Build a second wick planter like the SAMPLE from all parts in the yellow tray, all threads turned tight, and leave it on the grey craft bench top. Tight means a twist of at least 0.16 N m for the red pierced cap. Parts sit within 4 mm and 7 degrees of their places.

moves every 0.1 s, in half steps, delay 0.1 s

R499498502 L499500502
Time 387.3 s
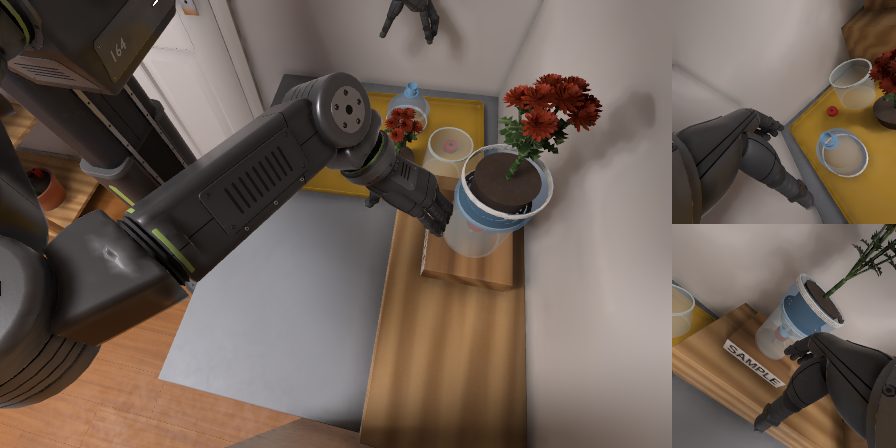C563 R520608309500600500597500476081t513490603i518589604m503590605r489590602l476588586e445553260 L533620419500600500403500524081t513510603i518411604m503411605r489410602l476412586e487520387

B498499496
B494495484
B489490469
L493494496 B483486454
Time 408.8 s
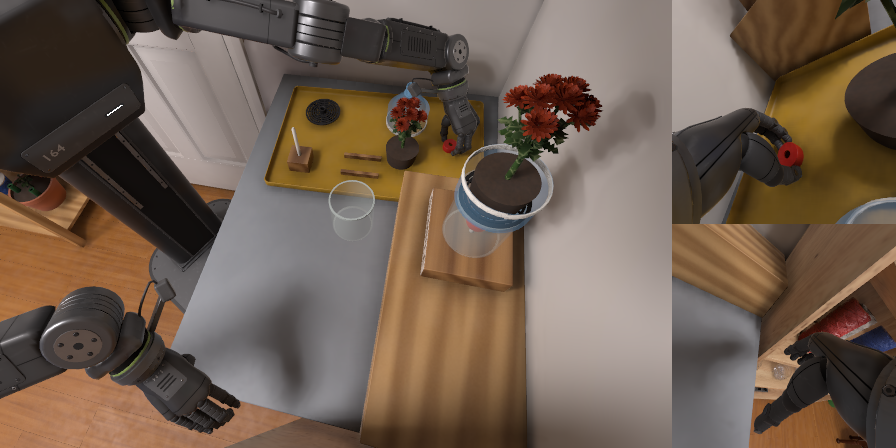C563 R447640254500600500576500435081t513490603i518589604m503590605r489590602l476588586e357585244 L561667384500600500450500587030t513482605i520440605m505441606r491466555l482467550e489591385

Lt501492498i499503499m500504498
Lt502478494i498508498m500510496r500500498l500500498
L498496500t502473492i498510497m500512496
L498482502500496500500i499511497r500500498
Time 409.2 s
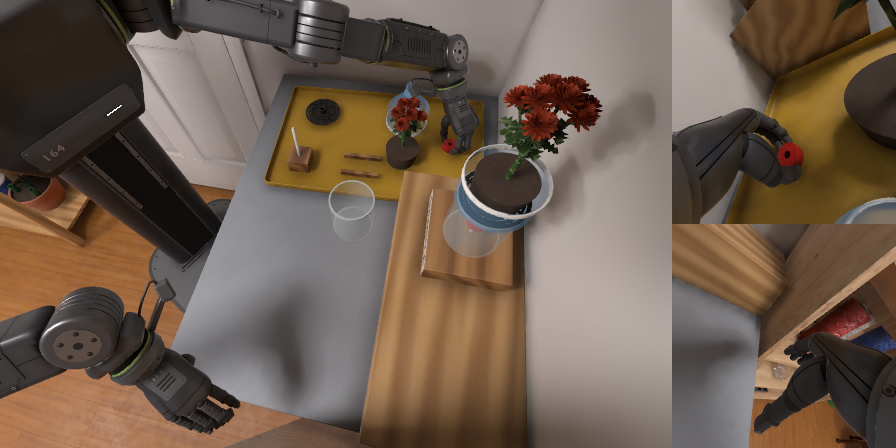C563 R447640254500600500576500435081t513490603i518589604m503590605r489590602l476588586e357585244 L561667384500600500450500587026t513481604i520442605m505443605r491466555l482467550e489591385

L498466506500490500500t502476492i499512496m499513495r500500498l501500498
L500454516500478500500r500500498
L505452528500466500500r500500498l501500498
L511454538500458500500t502475492i498512497m500514495r500500498l500500498
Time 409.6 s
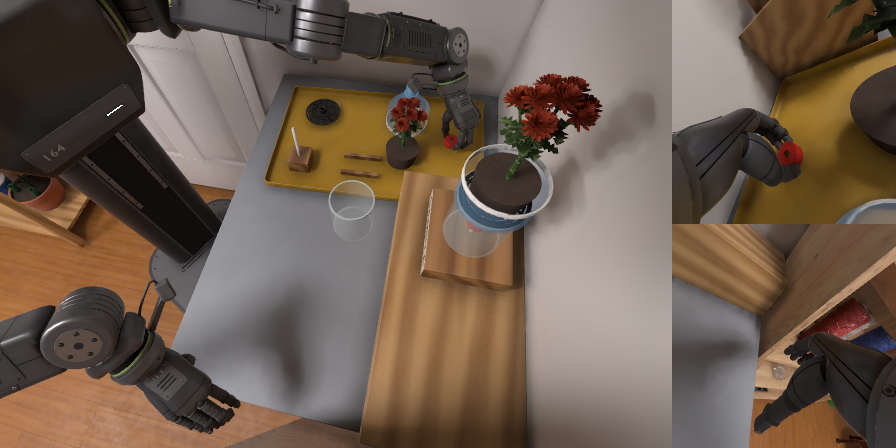C563 R447640254500600500576500435081t513490603i518589604m503590605r489590602l476588586e357585244 L561663385500600500445500584025t513480604i521442605m505443605r492466552l483467547e489587383

L513456542500454500500t503472490i497514496m500515494r500500498l500500498
L513456544500454500500t502477492i498511497m500513495r500500498l500500498e500464490
L511456546500454500500t502475492i498512497r500499498e496460492
L509454546500454500500t502477492m500512495r500499498l500499498
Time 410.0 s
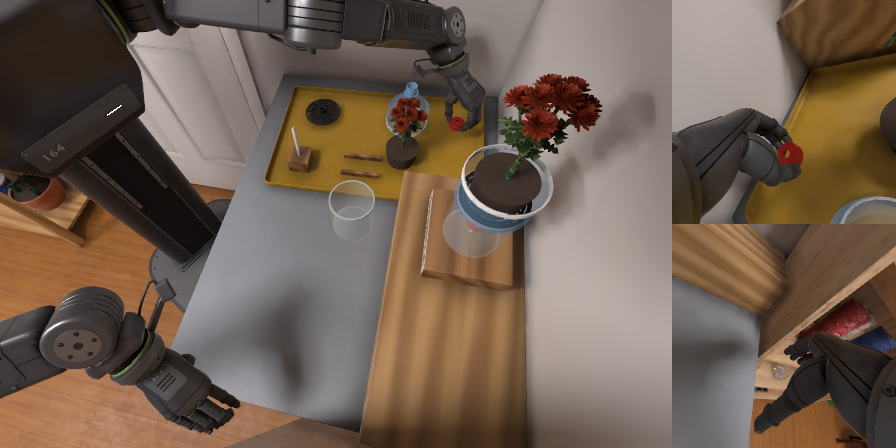C563 R447640254500600500576500435081t513490603i518589604m503590605r489590602l476588586e357585244 L564655392500600500425500566025t513480604i520442605m504443605r492466550l482467545e488580380

L507454546500454500500t502475492m500513495
L505452544502454500500t502472490i498514496m500515494r500499499
L503452542502454500500t503469487i498516495m500516493l500499500
L499450540502454500500t503468486m500517492
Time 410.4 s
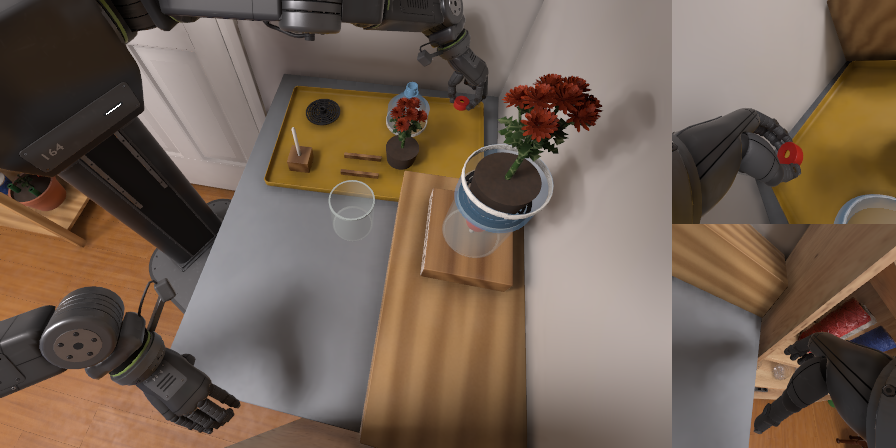C563 R447640254500600500576500435081t513490603i518589604m503590605r489590602l476588586e357585244 L566647400500600500409500542025t513480604i520442605m504443605r492465548l482466543e488573378

L495450540500454500500r499499499l500499500
L491448536500454500500i497517495
L485446534500454500500e485470474
L479446529502454500500e481464470
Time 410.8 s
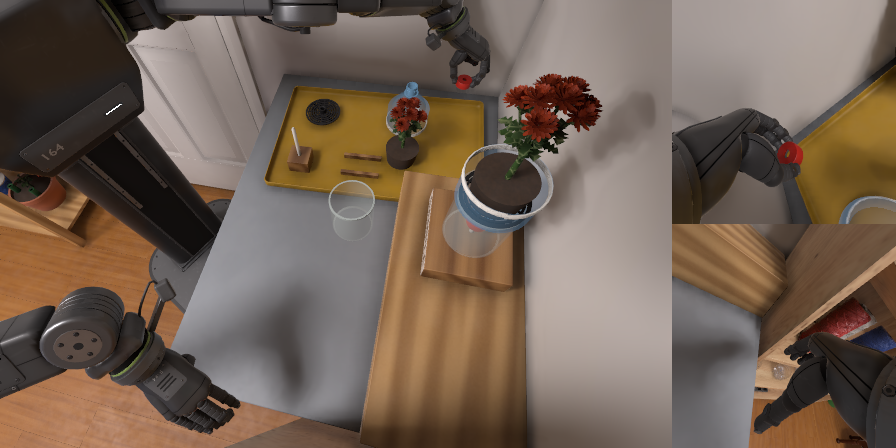C563 R447640254500600500576500435081t513490603i518589604m503590605r489590602l476588586e357585244 L565639408500600500401500514024t513479604i521442605m505443605r491464547l482465543e486568375

L473448523502454500500e479466467
L464450517502454500500e475472457
L458452511500454500500
L452458505500454500500
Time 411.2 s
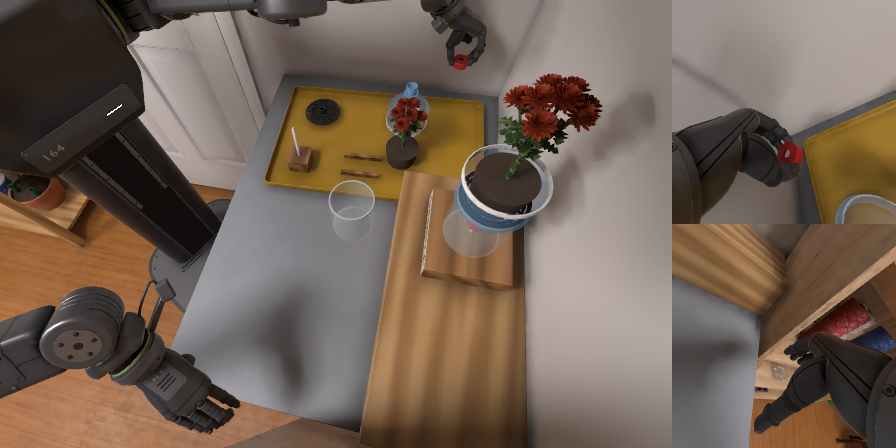C563 R447640254500600500576500435081t513490603i518589604m503590605r489590602l476588586e357585244 L561630412500600500401500486024t513479604i520442605m505443605r491464547l482465543e482562369

L448464497500454502500
L444474491500454502500
L442484485500454502500e459496443
L440496484502454502500e459492449
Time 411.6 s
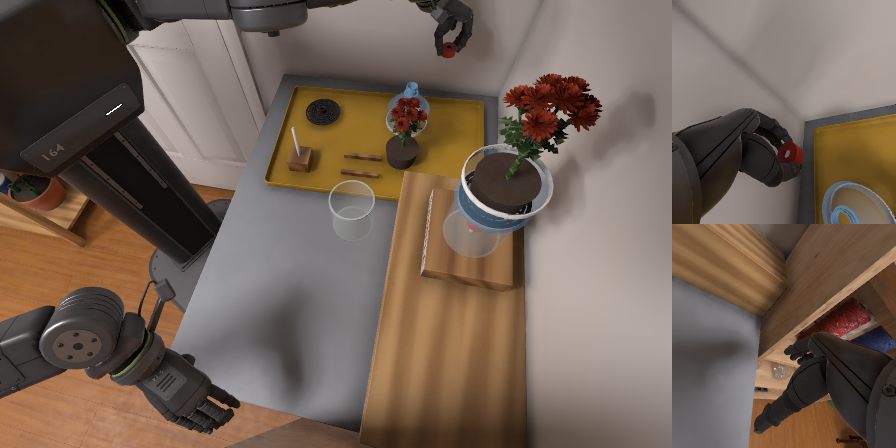C563 R447640254500600500576500435081t513490603i518589604m503590605r489590602l476588586e357585244 L553623412500600499409500458024t513479604i520442605m505443605r491464547l482465543e476559359

L441506479502454502500e459488455
L445520479500454502500e465500459
L452532481500454502500e473514465
L462546485500454502500e483536468
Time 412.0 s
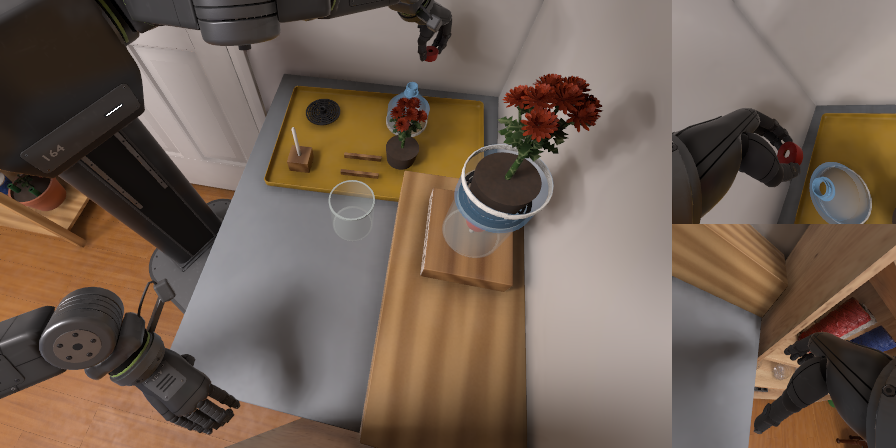C563 R447640254500600500576500435081t513490603i518589604m503590605r489590602l476588586e357585244 L544623409501600500423500437024t513479604i520442605m505443605r491464547l482465543e469557351

L472552489500456502500e491542476
L482548492500464502500e502546486
L490538498500474502500e502534492
L494522502500486500500t502469487i497517494m500517493
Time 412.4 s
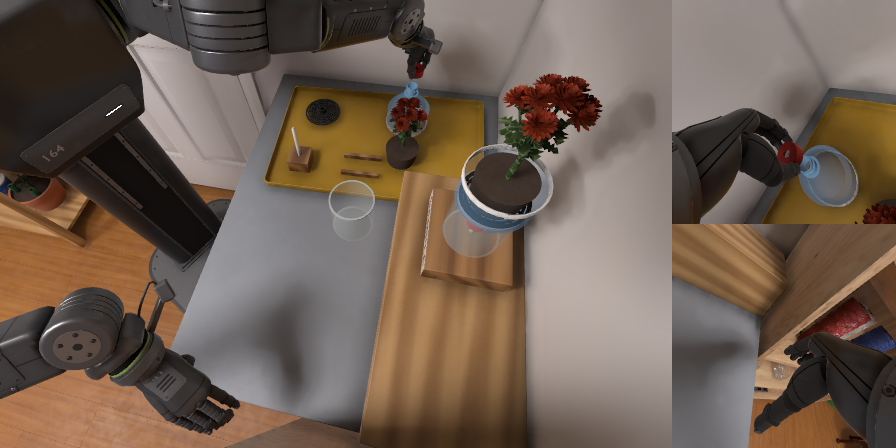C563 R447640254500600500576500435081t513490603i518589604m503590605r489590602l476588586e357585244 L538631406500600500445500417024t513479604i520442605m505443605r491464547l482465543e467562346

L498510502500494500500
hold
Lt501476492i499513496m500513495
Lt501478493i499512496
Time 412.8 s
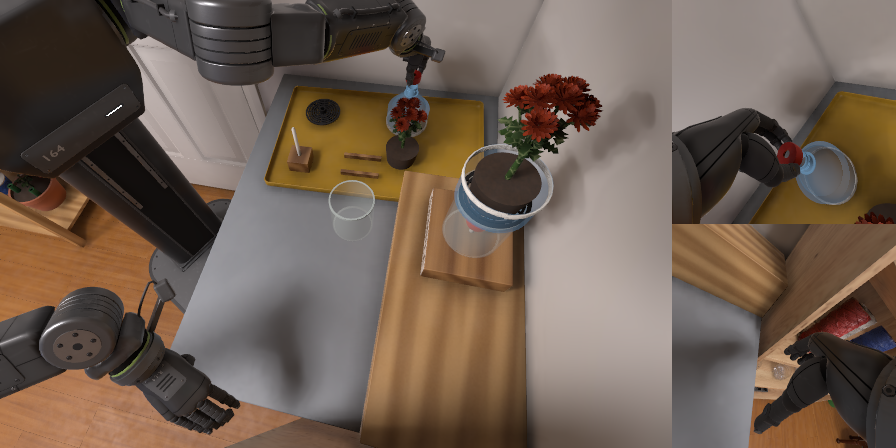C563 R447640254500600500576500435081t513490603i518589604m503590605r489590602l476588586e357585244 L537635406500600500450500413025t512479604i519442605m505443606r491464547l482465543e467565346

hold
Lm500512495
hold
L500498502
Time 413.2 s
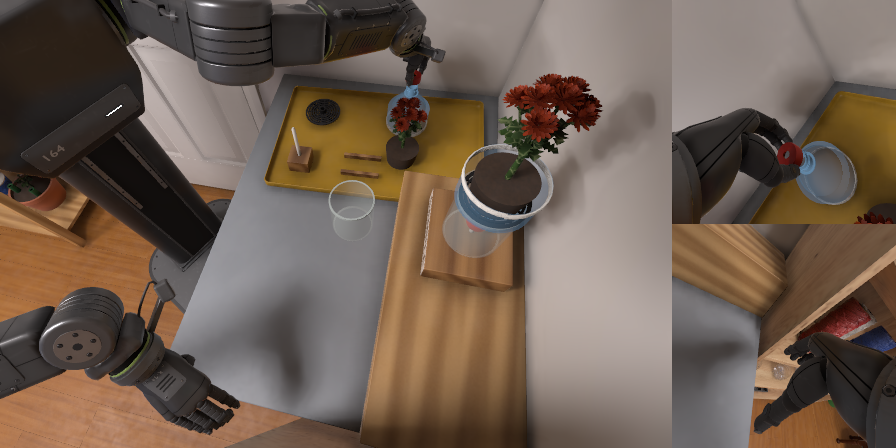C563 R447640254500600500576500435081t513490603i518589604m503590605r489590602l476588586e357585244 L537635406500600500450500413025t511480604i520443605m505443605r491464547l482465543e467565346

hold
hold
hold
hold
Le494538486
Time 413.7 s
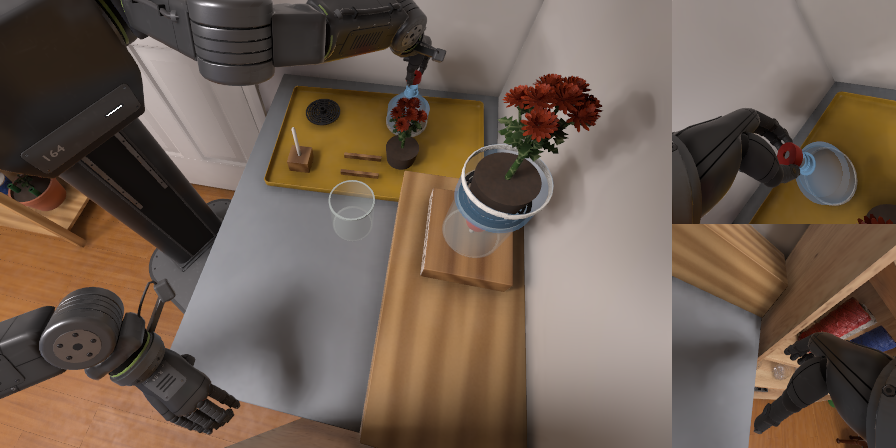C563 R447640254500600500576500435081t513490603i518589604m503590605r489590602l476588586e357585244 L537635406500600500450500413025t511480604i520443605m505443605r491464547l482465543e467565346

Le491582478
Re500500500 L498498502e487612476
Le488622486
Lt503473491i498513496m500513495e486628498
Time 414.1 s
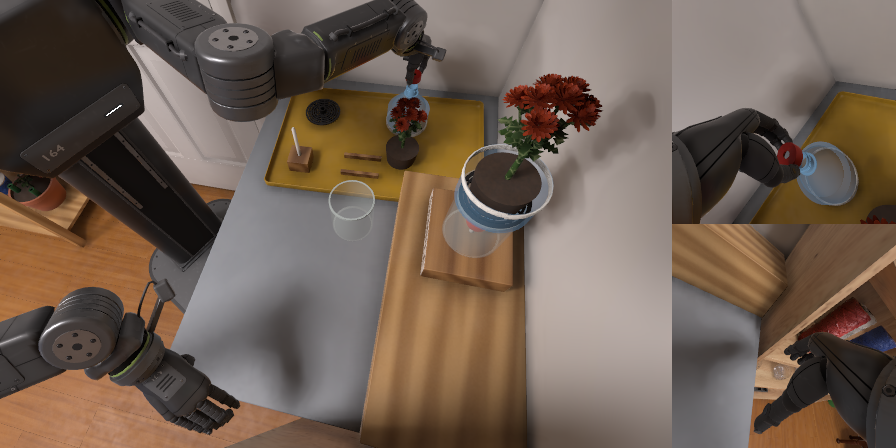C563 R447640254500600500576500435081t513490603i518589604m503590605r489590602l476588586e357585244 L537634407499600500451500413025t511480604i520443605m505443605r491464547l482465543e466576343

Lt504470489i498515496m500515494e488634514
Lt504467487i497516495m500517493e491630528
Le493628544
Le495622558
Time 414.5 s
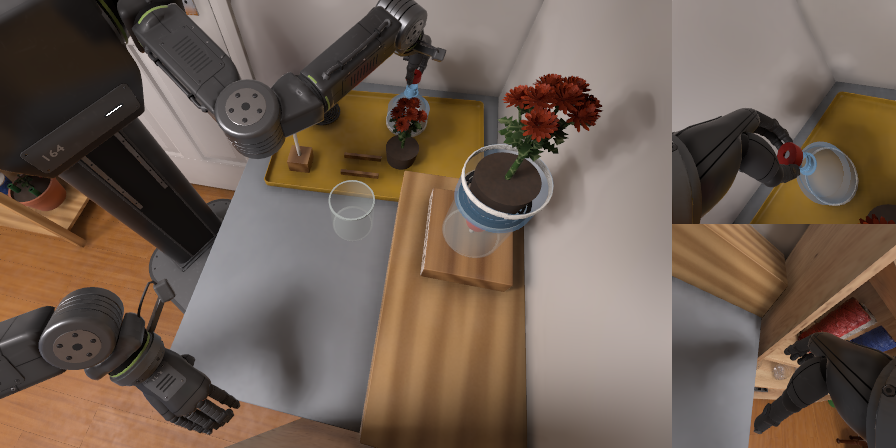C563 R447640254500600500576500435081t513490603i518589604m503590605r489590602l476588586e357585244 L537634407499600500451500413025t511480604i520443605m505443605r491464547l482465543e464599344

L498506500t505467487e495596554
L498510500e495562540
L498516502498498498500e495536524
L498516502e494524516
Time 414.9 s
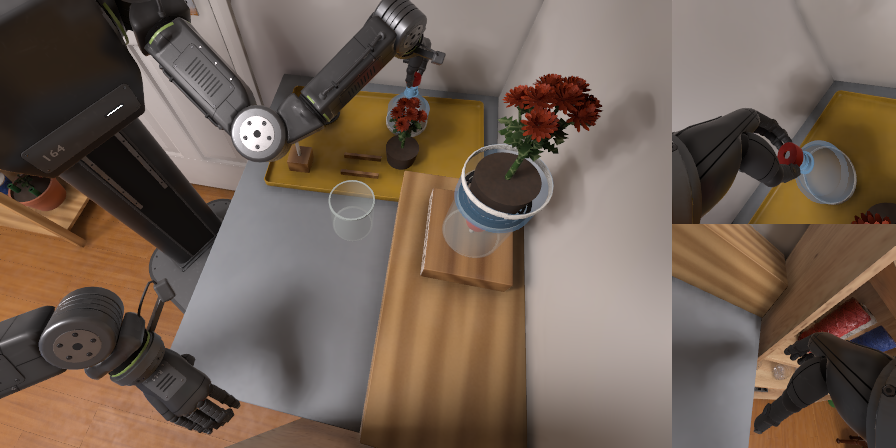C563 R447640254500600500576500435081t513490603i518589604m503590605r489590602l476588586e357585244 L537636406499600500450500413025t512480604i519443605m506443605r491464547l482465543e463616353

L498520502e494520510
L498520502e494518510
L498518502
L498512502500502500500
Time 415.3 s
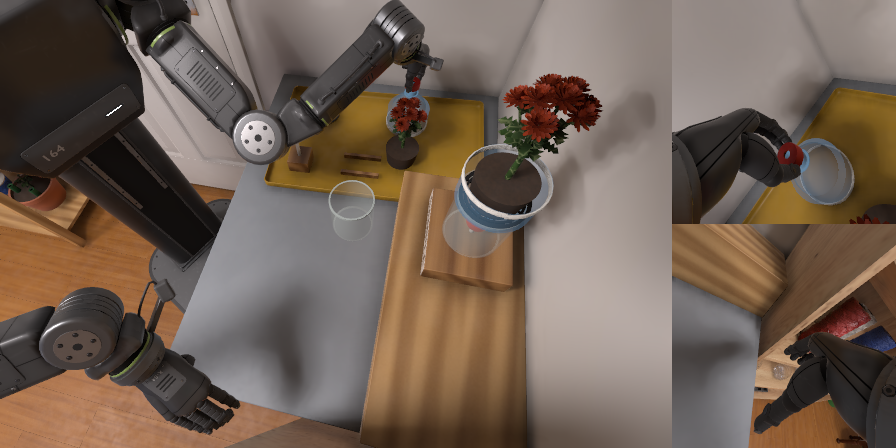C563 R447640254500600500576500435081t513490603i518589604m503590605r489590602l476588586e357585244 L537639406500600500451500413025t512480604i519443605m506443605r491464547l482465543e462621355

L498508502500518500500e492518510
L498506500500542500500e488528516
L498504502500562500500
L500504502500572500500
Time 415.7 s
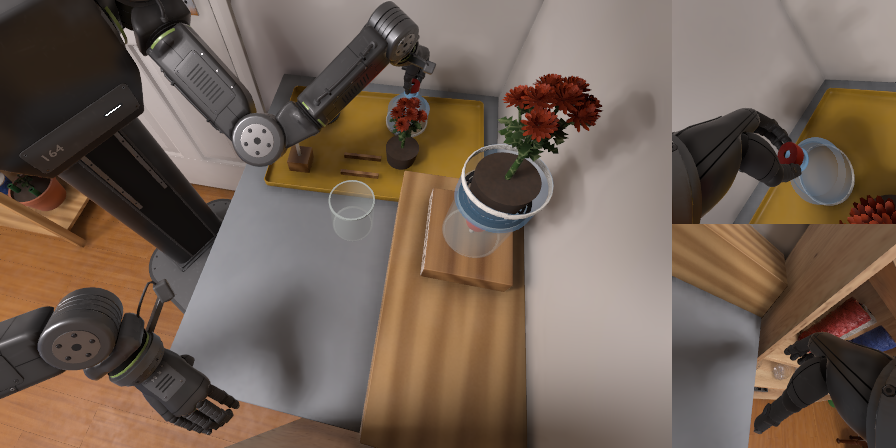C563 R446640254500600500576500435081t513490603i518589604m503590605r489590602l476588586e357585244 L537640406500600500439500421025t513480605i519442605m506443605r491464547l482465543e460623357

L500504502500574500500e496512510
L500504502500574500500e506494500
L498504502500574500500e516470486
L498504502500574500500e527444473
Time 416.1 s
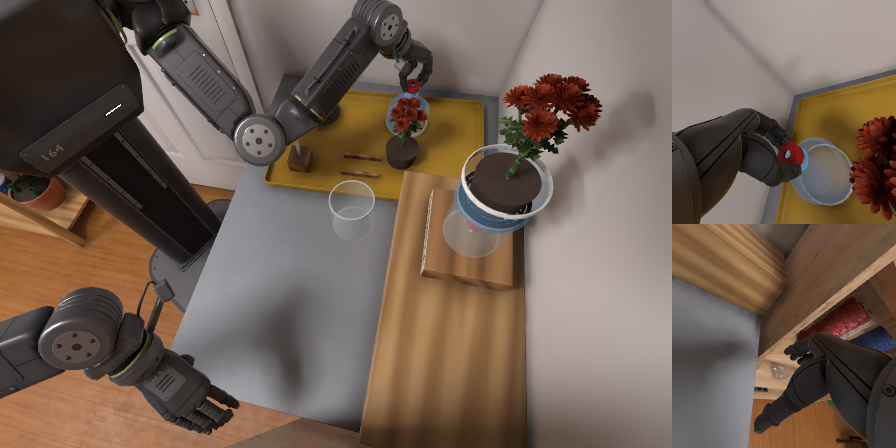C563 R446640254500600500576500435081t513490603i518589604m503590605r489590602l476588586e357585244 L537640406500600500410500456025t513481605i519443605m506444605r491464547l482465543e460626359

L498504502500572500500e541414467
L498504504500572500500t502467486m499515494e555384469
L498504502500572500500e564358480
L498504502500574500500e568344502
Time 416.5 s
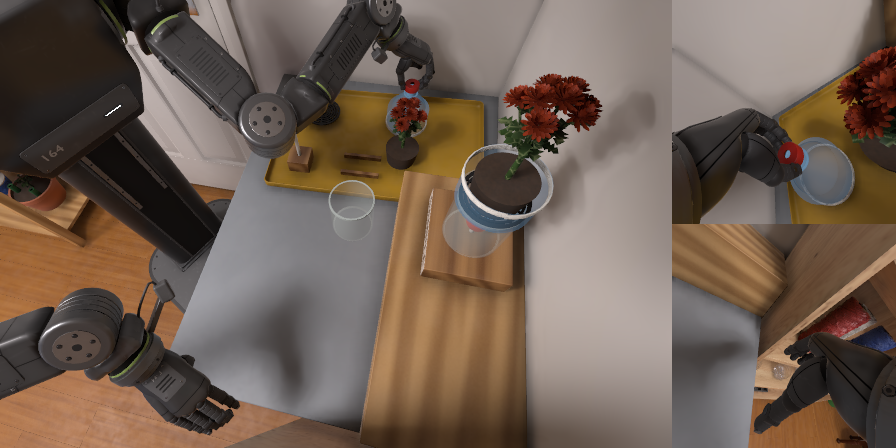C563 R446640254500600500576500435081t513490603i518589604m503590605r489590602l476588586e357585244 L537640406500600500400500499025t514480604i519442605m505444605r491464547l482465543e466613354

L498504500500574502500e567342528
L500504500500574502500t500468487i499517494e561352550
L500504500500556500500e541390549
L500502500500532500500
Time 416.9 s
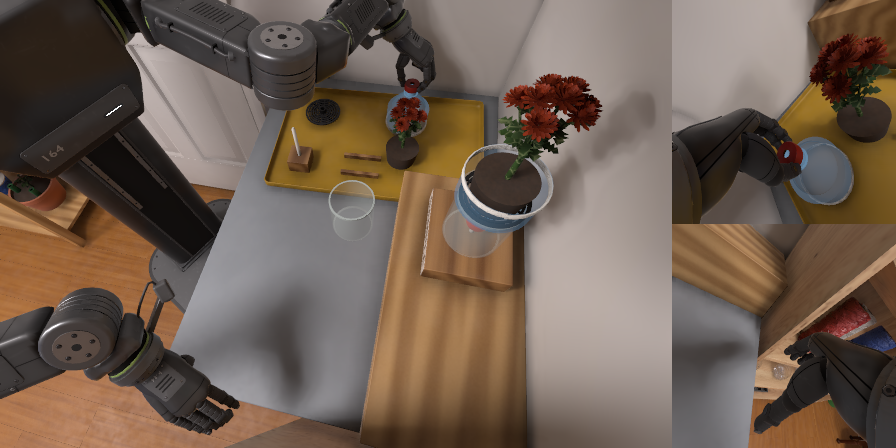C563 R446640254500600500576500435081t513490603i518589604m503590605r489590602l476588586e357585244 L537640406500600500409500542024t513480604i520443605m504443605r491464547l482465543e478585357

hold
hold
hold
hold
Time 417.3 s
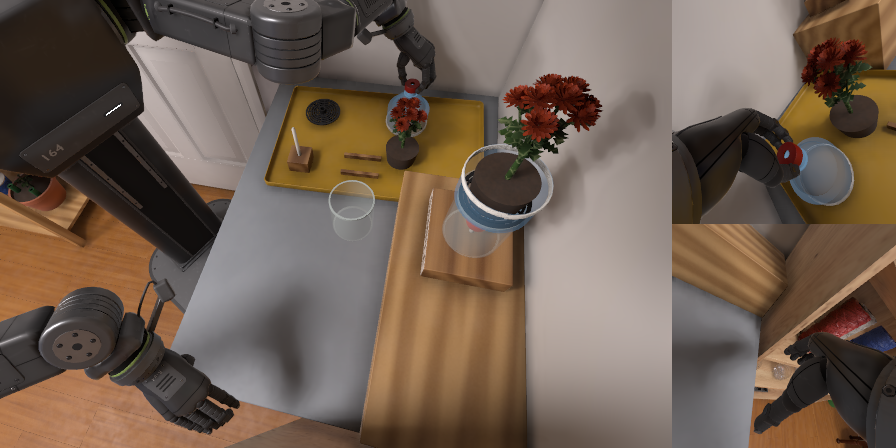C563 R446640254500600500576500435081t513490603i518589604m503590605r489590602l476588586e357585244 L537640406500600500414500550024t511480604i521443605m505443605r491464547l482465543e480578361

Rt500498500i500502499m500501500 L498504502
Rt500493497i500509496m500505498r500503499l500501499
Rt499487493i500515491m500511494r500509495l499505497
Rt500483488i500520486m500517488r500514491l499511491
Rt499486489i500513490m500512490r500514490l499514488
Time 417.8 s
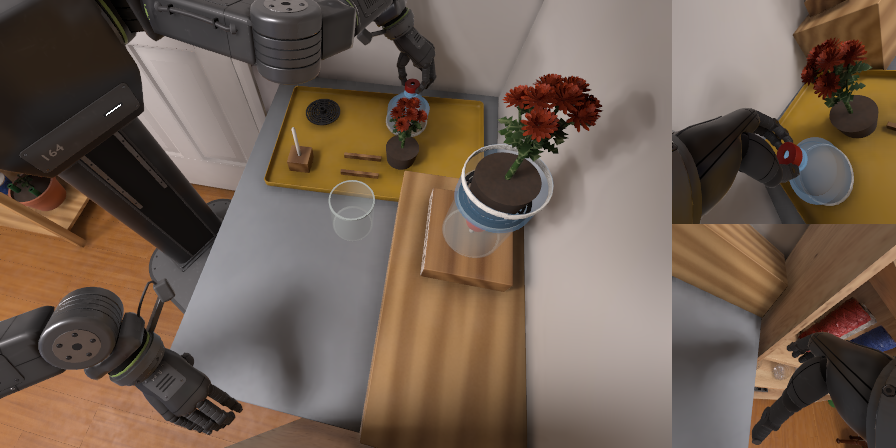C563 R446640254500600500576500435081t512480599i518600599m503598601r489596599l476590584e357585244 L537640406501600500413500550024t511480604i521443605m505443605r491464547l482465543e480578361

Ri500508492m500509492l498513487 Lt505468487m500516493
Rt500497497i500503497m500505496r500508494
Rt501499499
Rt501500500i500497502m500500501r500499501l501499501
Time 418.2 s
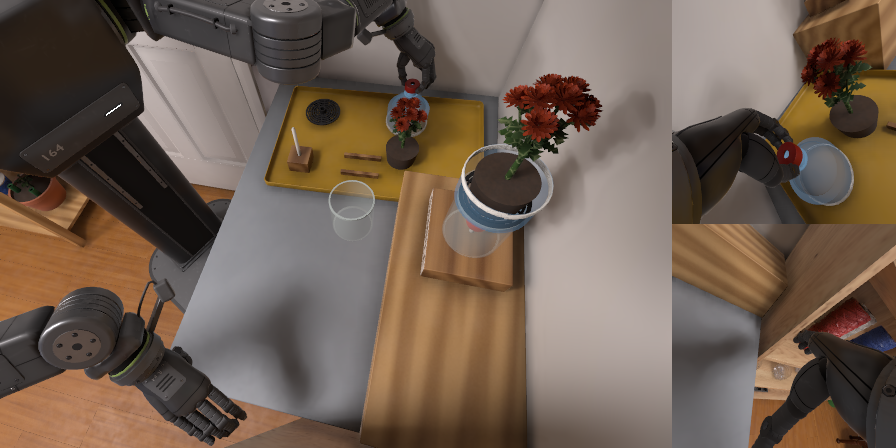C563 R446640254500600500576500435081t512469590i518611590m503610591r489610589l474604572e357585244 L537640406501600500414500550024t511480604i521443605m505443605r491464547l482465543e480578361

R502494508502498496500t501502502m500500501 L498490502e502486504
R504488518508492490500t500507504i500494503m500498501r500497502 L498470502e500462504
R507480530514488482500t500502502i500498501m500497502l500501499 L498450502498494504500e498438506
R507476540517484476500t500503502i500497502m500497501 L494436502496490510500t504472490i497513496m500514495e494424508
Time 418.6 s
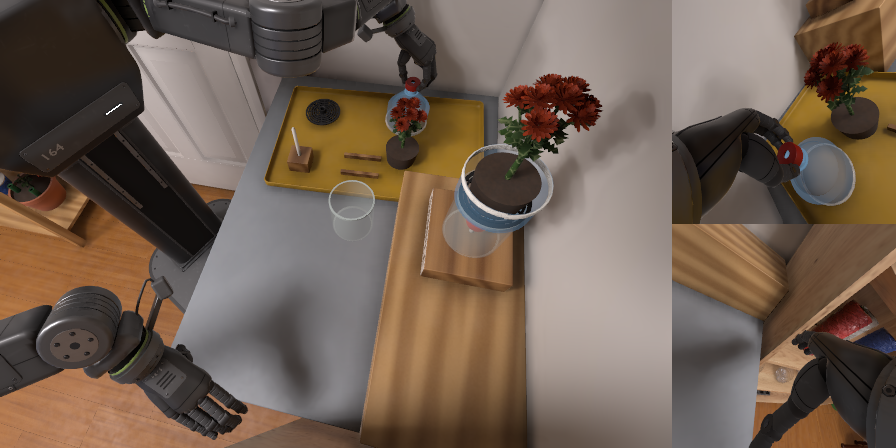C563 R447639255502600502577499437081t513471591i518607592m503609592r489608591l475601574e357585244 L537639406500600500413500550024t512480604i521443605m505443605r491464547l482465543e481575361

R507472544519482472500t500497498i500502499m500500501 L486436502492482518500t503477493i497511497m500511496e492414516
R509474548519480470500t500501500i500500501m500499500 L478444503489478526500t503476492m500512495e491412522
R511476548521480469500t500507504i500497502m500497501 L470456501485472530500t503472490i498514495m500514494e489414528
R511478550521480469500t500499500i500499500m500499500 L464464501485472532500t504469488i498516495m500515494e487418530
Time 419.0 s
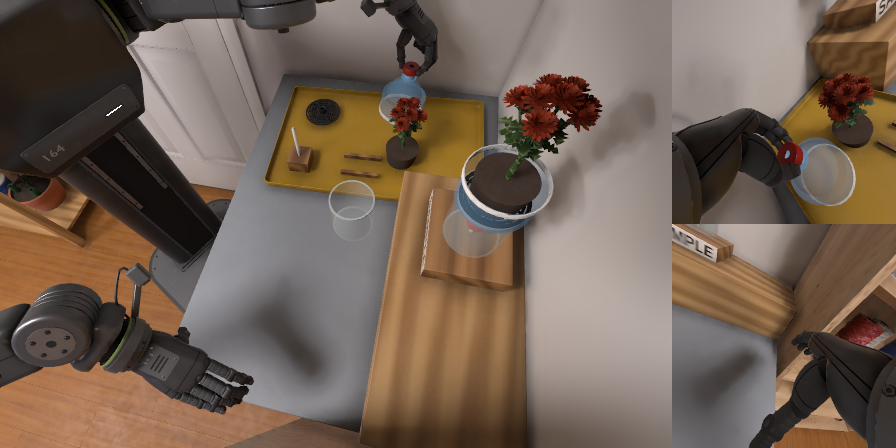C563 R450634264519597515584492446081t513473592i518606593m503607594r489607591l475603573e351586243 L534628406489599494409492540025t512480604i520442605m505443605r491464547l482465543e479560364

R511478550521480469500t500498499i500501499m500501500 L458470499485472532500t504467486i497517494m499516493e483422532
R511480552521480469500t500496498 L456472499485472532500e481428532
R511482552521480469500 L454476495485472532500e481436532
R511484552521480469500 L454478493487470532500e479440535
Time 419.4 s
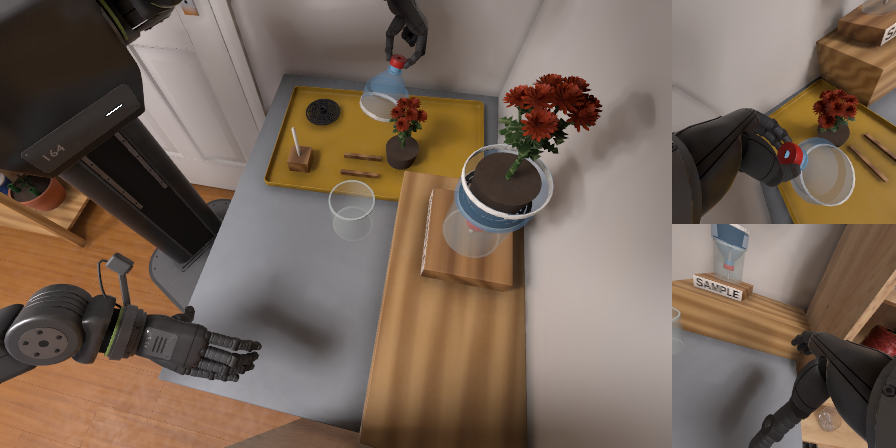C563 R453630274533589530588483455081t513473593i518606593m503607594r489607591l475603573e347589243 L527622405472594481406477525025t513480604i519442605m504443605r491464547l482465543e477546370

R511484552521480469500 L454482489485472532500e479444535
R513486552521480469500 L454484487485472532500e479450535
R515486552521480469500 L454486483485472532500e481456530
R515488552521480469500 L453488479485472532500t503468487e483466522
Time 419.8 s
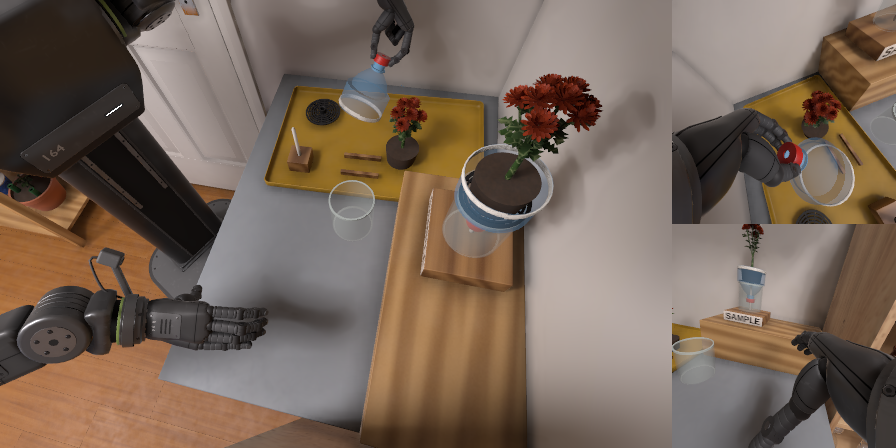C563 R456627283544577546589471463081t513472593i518606593m503607594r489607591l475603573e346594244 L518619403459585467409460511024t513480604i519442605m504443605r491464547l482465543e473536376

R515490552521480469500 L455488477487472532500e483470520
R515490552521480469500 L457490473487470532500e484476516
R517490552521480469500 L459490471485470532500e484476518
R517490552521480469500 L459492467485472532500e486480518
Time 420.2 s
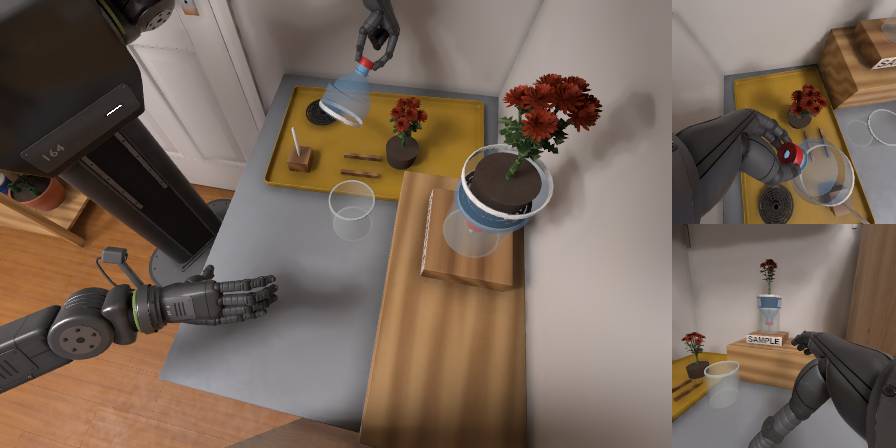C563 R459625293550562561586460470081t513472593i518606593m503607594r489607591l475603573e347601246 L510617398451572451418443499025t513480604i519442605m504443605r491464547l482465543e469529380

R519492552519480470500 L461494467485472532500e489480520
R521492551519480470500 L463496463485472532500e489482520
R523492549521480469500e543536521 L465496463485472532500t502468487e491482524
R523494549521480469500e549530521 L467496461485472530500e492490514
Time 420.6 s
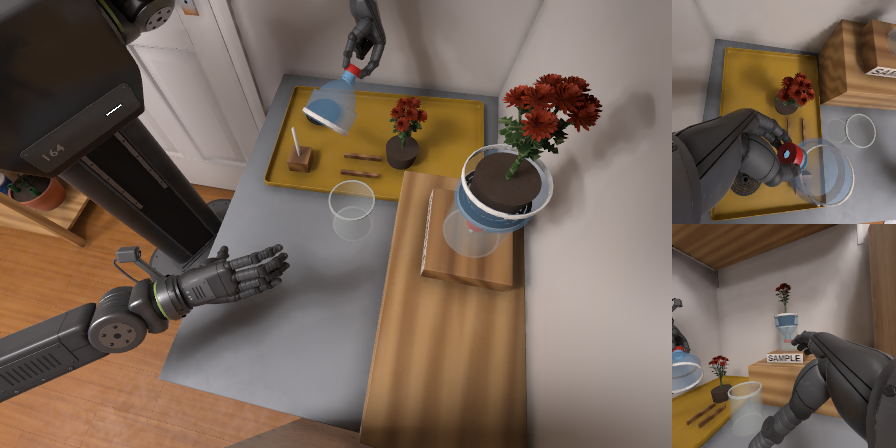C563 R463623302551544574581447475081t513472593i518606593m503607594r489607591l475603573e352609249 L504616391448557436431428492025t513480604i519442605m504443605r491464547l482465543e467525384

R525494549521482469500e555526521 L469496459485472530500e496496502
R525494549521482471500e559526525 L469496457485472532500t501473490i499515496m501514495e496498500
R525494549521480471500e561526530 L469498455485472532500t501477493i499512497m501511496e496492514
R525492549521480471500 L469498457485472532500t501475491i499513496m501513495e496492516
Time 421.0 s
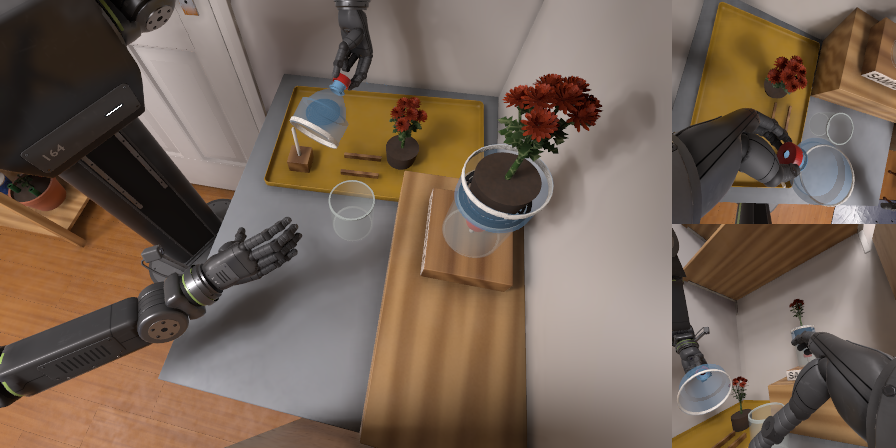C563 R468621312548524584573436477081t513472593i518606593m503607594r489607591l475603573e361615253 L498615382451540422449415488025t512480604i520442605m505443606r491464547l482465543e465524385

R525494551519480470500 L469498457485472530500t502471489i498515495m500515494e498496508
R525494551519480472500 L469498459485470530500t503469488i498516494m500516493
R527494549519480472500e579512546 L467500457485470532500t504468487m499517493
R525494549521480471500e581508552 L465500459485472532500t505468487
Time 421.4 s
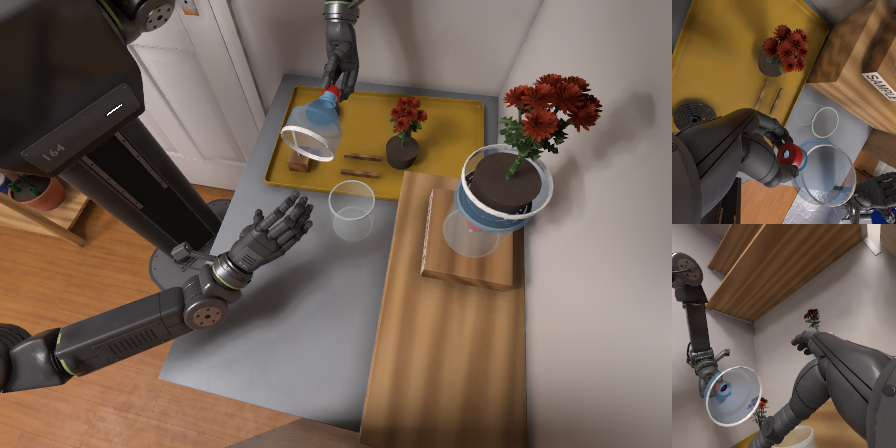C563 R473619321539505592564426477081t513472593i518606593m503607594r489607591l475603573e373619260 L494614374461524411468406489024t510480604i521443605m506442606r491464547l482465543e465522387

R521494543517484474500 L467500465487476528500t506468487
R515496536513488480500 L471500477491482520500
R507496522 L480498487494488512500
R500498510504496496500 L488498494
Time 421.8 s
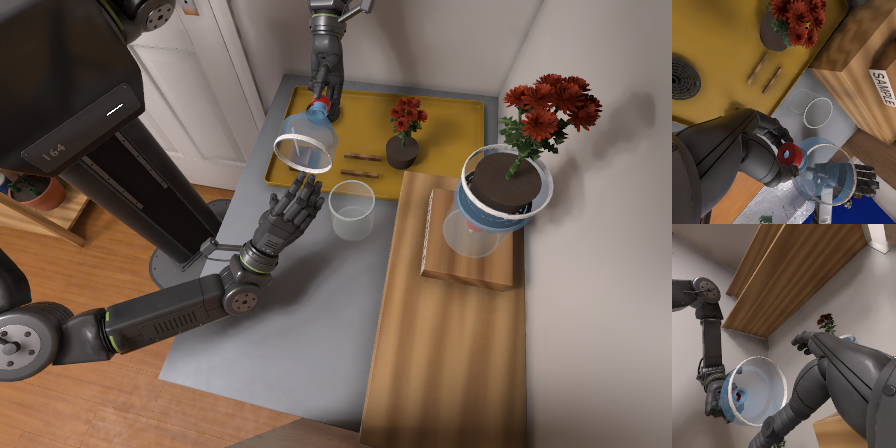C563 R476618328530492595555420476081t513472593i518606593m503607594r489607591l475603573e385621268 L489614369470512405484402493024t510480604i521443605m505443606r491464547l482465543e465522387

Lt506473490i497513496m500515494
Lt506477493i497511497m500512495
R498498500
hold
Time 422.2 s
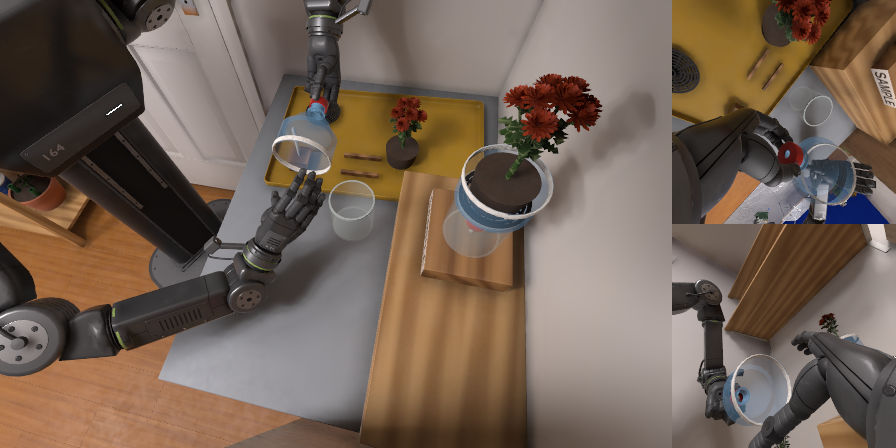C563 R476618329528489595554420475081t513472593i518606593m503607594r489607591l475603573e387621270 L488614368472510405487401493025t513480604i521443605m506443605r491464547l482465543e464522386

Lt502476492
hold
R494496498 L496498498
hold
hold
